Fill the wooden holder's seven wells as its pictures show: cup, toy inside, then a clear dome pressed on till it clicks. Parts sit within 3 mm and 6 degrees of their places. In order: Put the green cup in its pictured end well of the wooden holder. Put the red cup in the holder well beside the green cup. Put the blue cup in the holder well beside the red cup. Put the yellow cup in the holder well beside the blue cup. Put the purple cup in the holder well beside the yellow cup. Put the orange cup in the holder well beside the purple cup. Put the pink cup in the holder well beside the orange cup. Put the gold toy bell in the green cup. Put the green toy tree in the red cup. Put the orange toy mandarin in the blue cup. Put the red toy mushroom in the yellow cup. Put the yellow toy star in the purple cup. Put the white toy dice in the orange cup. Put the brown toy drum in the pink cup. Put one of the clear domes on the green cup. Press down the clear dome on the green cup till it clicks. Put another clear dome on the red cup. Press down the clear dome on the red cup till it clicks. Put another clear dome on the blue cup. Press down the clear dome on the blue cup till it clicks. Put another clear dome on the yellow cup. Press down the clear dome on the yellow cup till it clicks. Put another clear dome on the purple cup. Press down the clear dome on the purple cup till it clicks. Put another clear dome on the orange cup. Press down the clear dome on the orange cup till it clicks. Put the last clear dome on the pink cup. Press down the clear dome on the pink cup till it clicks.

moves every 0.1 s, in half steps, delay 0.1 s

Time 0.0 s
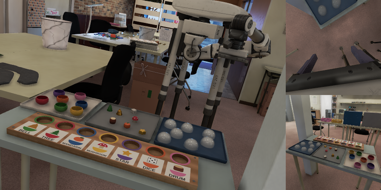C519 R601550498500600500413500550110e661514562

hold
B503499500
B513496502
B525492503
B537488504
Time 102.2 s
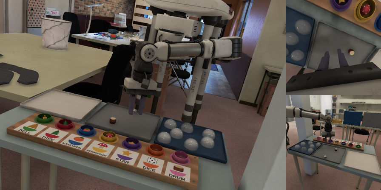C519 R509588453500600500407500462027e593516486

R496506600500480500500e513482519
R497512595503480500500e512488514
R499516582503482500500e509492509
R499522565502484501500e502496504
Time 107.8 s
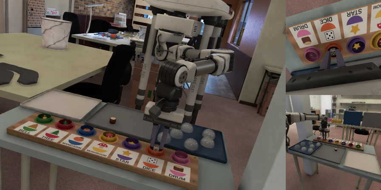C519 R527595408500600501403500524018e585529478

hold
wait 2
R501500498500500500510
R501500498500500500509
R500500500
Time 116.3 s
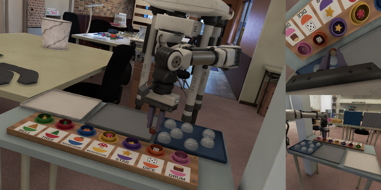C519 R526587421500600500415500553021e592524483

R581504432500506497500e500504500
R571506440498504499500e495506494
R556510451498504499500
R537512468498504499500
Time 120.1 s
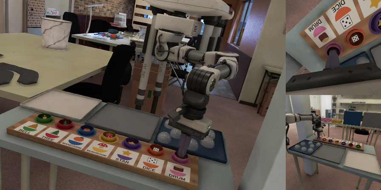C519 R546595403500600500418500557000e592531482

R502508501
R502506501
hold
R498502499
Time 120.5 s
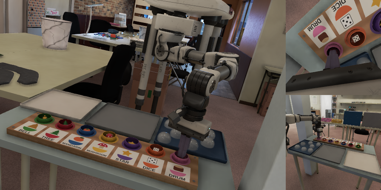C519 R546597403500600500418500557000e592532482

R497502498
hold
R498500499
R500498500
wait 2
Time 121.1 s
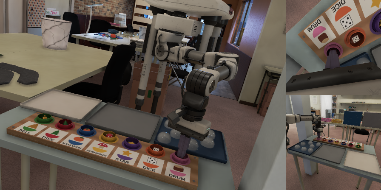C519 R546596403501600500418500557000e592532482

hold
R500490500
R499480504500502500540e502482504
R494472523500512500540
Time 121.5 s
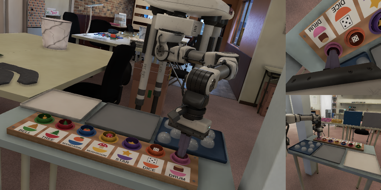C519 R546595403500600500418500557000e592532482

R489470541500524500540
R487476554500530500540
R484486562500534500540
R483494566502534501540
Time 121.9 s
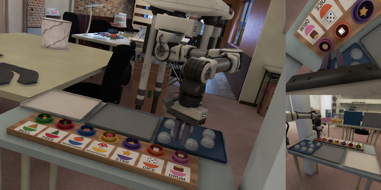C519 R544590413501600500430501571025e596528486

R483498566503534500527e528490527
R483504566501534498500e524492524
R484506565500536500500e524498524
R486508556502536501500e523502523
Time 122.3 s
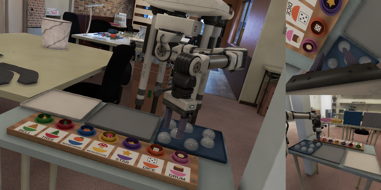C519 R540589427501600500451501587059e603526492

R488510545502532501500
R492512529502524501500
R497512515500516500500
hold
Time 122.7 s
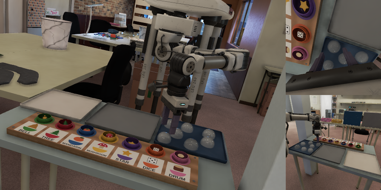C519 R538591436500600500471500596059e607527495

hold
R500502500
hold
hold
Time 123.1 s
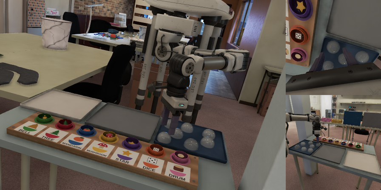C519 R538592436500600500472500596059e607528496

hold
R500510500
R497522500500500500497
R497532500
R498534499
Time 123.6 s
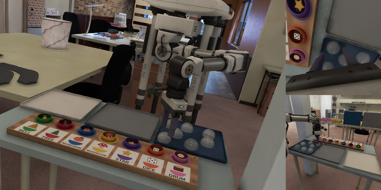C519 R538595436500600500472500596059e607529495

R498530499
R500524500e496508495
R500516500e500498500
R500508500e498500499
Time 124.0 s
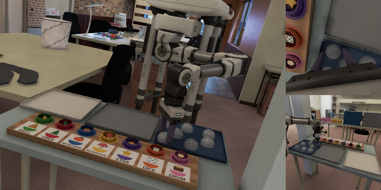C519 R538601436500600500472500596056e607532495

hold
R500500500502500501497
R500500500500500500496
hold
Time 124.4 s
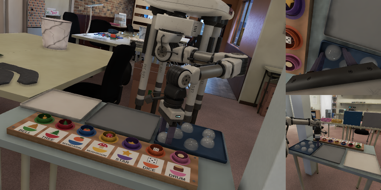C519 R538602436500600500472500596056e607532495

hold
hold
R500500500500500500497
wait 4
R500484500
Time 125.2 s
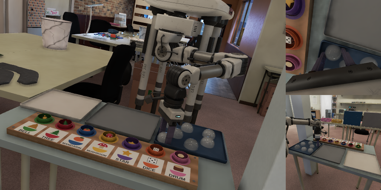C519 R538602436500600500472500596050e607532495

R496466499
R474448499
R445442498e469468474
R417456496502494501500e449474455
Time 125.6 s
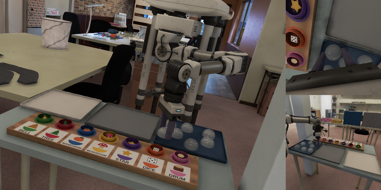C519 R535596436500600500472500596050e606530494

R397476494502486501500e434484444
R387490494500482500500e422490441
R384496495500480500500e418498443
R384498495500478500500e415500448
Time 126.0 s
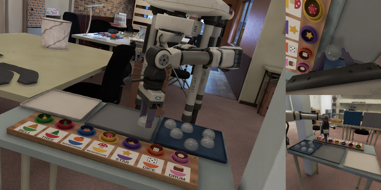C519 R515589435500600501464500593050e592525483

R385500493499478502500e413500454
R387500494499478502500e409502459
R387500494500478500500e403498464
R387500494500480500500
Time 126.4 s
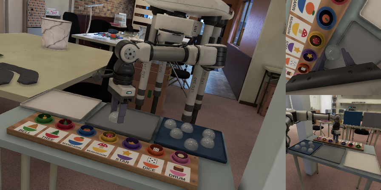C519 R490589434500600501449500586050e572525472

R385500493497480500500
R387500494499478502500
R387500494500478500500e390504489
R387500494500478500500e387502497
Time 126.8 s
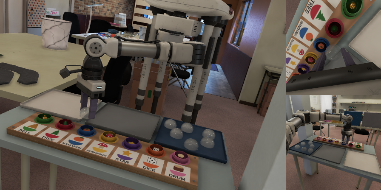C519 R465589433501600500436500577050e549527467

R390502494497480500500e386506503
R401506495497480500500e398512509
R419506494499480502500e413512513
R446508497499484502500e442508510
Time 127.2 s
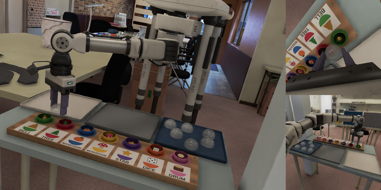C519 R441590432501600500424501565050e525528467

R470510498499490502500
R487508498
hold
hold
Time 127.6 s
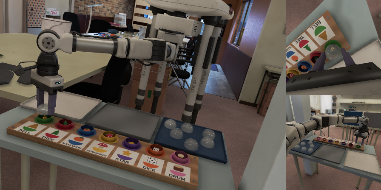C519 R433591432501600500419500559050e516530469

hold
hold
R500508500
R500514500
R500516500
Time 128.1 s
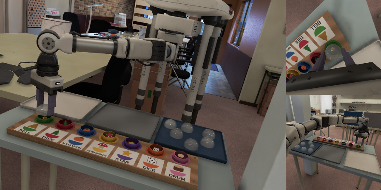C519 R433592432500600500419500559050e516530469

R500510500
hold
hold
hold
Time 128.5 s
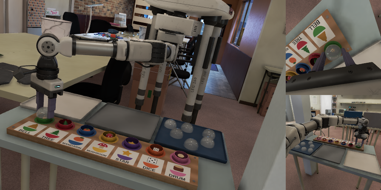C519 R433594432500600500419500559050e516531469

R500502500
R500504500
R500506500
hold
R500502500
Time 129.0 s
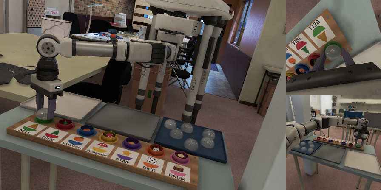C519 R433595432500600500419500559050e516532469

hold
hold
R500500500500500500507
hold
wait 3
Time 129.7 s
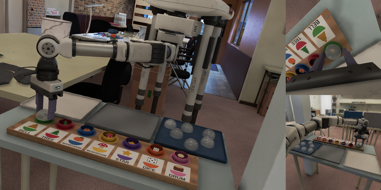C519 R433595432500600500419500559057e516532469

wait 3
R500480500
R500462500500500500460
R498464499500500500460
R498478496500500500460
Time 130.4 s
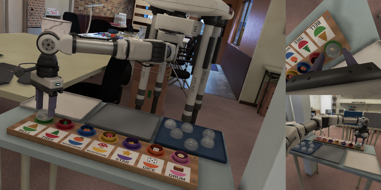C519 R433591432500600500419500559057e516530469

R497490498
R498496499500500500469
hold
R500500500500500500482
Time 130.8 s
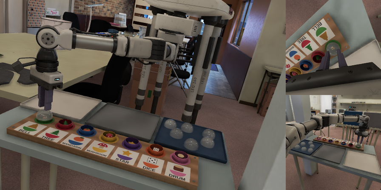C519 R433588432500600500419500559017e515529469

hold
hold
hold
hold
R500506500
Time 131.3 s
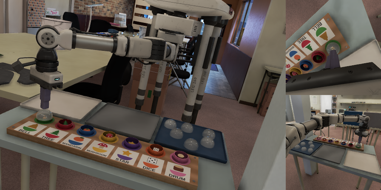C519 R433588431500600500419500559000e516529469

R500510500
R500510500
R501506498
Re497492500
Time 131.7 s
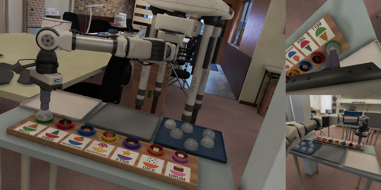C519 R433589432500600500419500559000e516530469

hold
hold
hold
R500516500
R500526500
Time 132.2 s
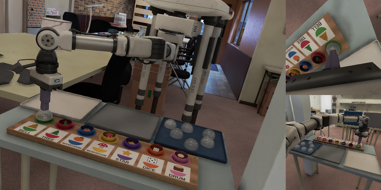C519 R433590431500600500419500559000e515529469

R500534500
R501540498
hold
hold
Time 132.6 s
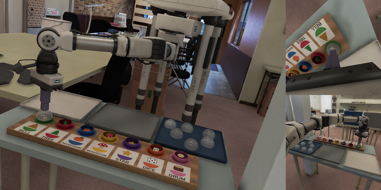C519 R433590432500600499419500559000e516529469

R501526498
R501512498
R501506498
R500502500
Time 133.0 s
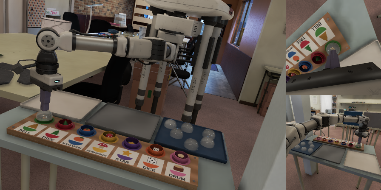C519 R433590431500600500419500559000e515529469

hold
hold
R507490500
R519476501500500500540
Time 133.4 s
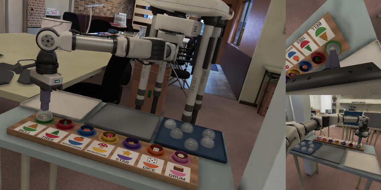C519 R433590432500600500419500559000e515529469

R549470507500498500540
R581472513500496500540e592472486
R605482514501496498540e612472490
R612490517501496498540e617480496
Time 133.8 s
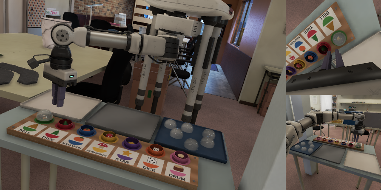C519 R446584433500600499418501557020e527525467

R612496517500496500531e615488502
R612500517500496500500e614490511
R614500519503496500500e609492518
R615500517503496500500e605492524
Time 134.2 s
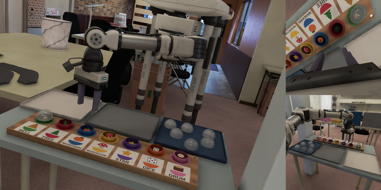C519 R470583437500600499417501555059e553522468

R615500517501496498500e606494533
R614502519501496498500e602494539
R612500517501496498500e596494545
R612500517500496500500e594498551
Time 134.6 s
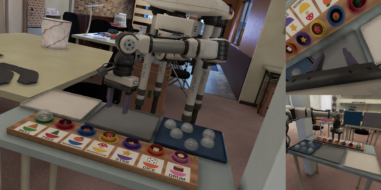C519 R495583440500600500415500553059e576520475

R612502517502496501500e592500557
R612502517503496500500e586498562
R612502517501496498500e581502566
R612502517501496498500e576504570
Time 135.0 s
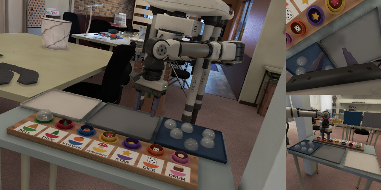C519 R519583444500600500413500550059e596520487

R612508517501496498500e571506574
R608516517500496500500e560510571
R591526512500496500500e548516560
R569534509501496498500e536514547
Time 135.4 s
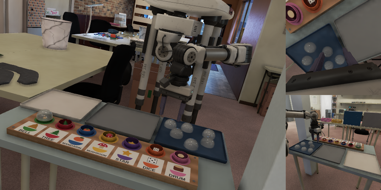C519 R543585447500600500412500547059e612521503

R541534507501496498500
R518526503
R504514501
hold
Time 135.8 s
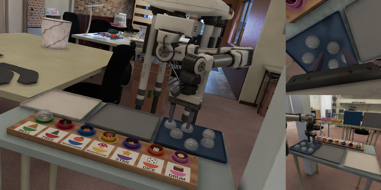C519 R550592448500600501411500546059e617525509

R500502500
hold
hold
hold
R500510500
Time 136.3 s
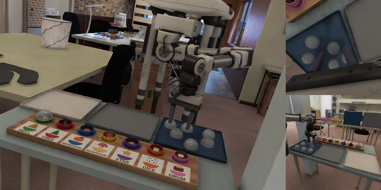C519 R550592448500600501411500545059e617525509

R500522500500500500497
R500532500
R500534500
R500530500
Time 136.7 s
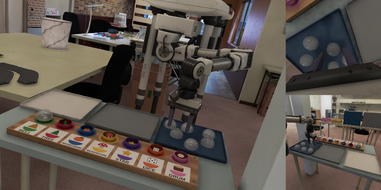C519 R550596448500600501411500545059e617527509

R500524500
R498514499
R500508500
hold
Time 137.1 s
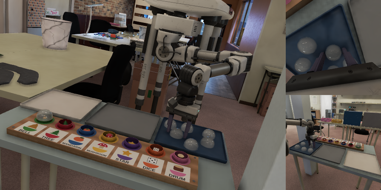C519 R550602448500600501411500546056e617530508

hold
R500500500500500500497
R500500500500500500496
hold
hold
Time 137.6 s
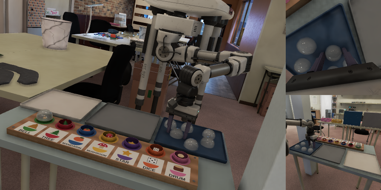C519 R550602448500600501411500546052e617531508

R500500500500500500497
hold
hold
R500500500500500500497
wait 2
R500484500
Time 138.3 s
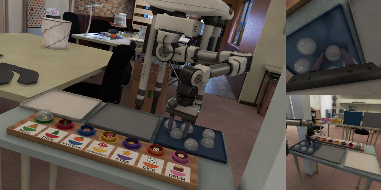C519 R550602448500600501411500546049e617531509

R496466499e497476500
R476442496e490464490
R454428490500502500500e475464470
R427438483e459470450
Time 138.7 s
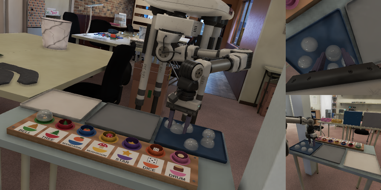C519 R548595448500600500411500546049e616526508

R404458477500504500500e445480432
R393476474e432484426
R391490475500502500500e427490427
R388498475499504502500e423502429
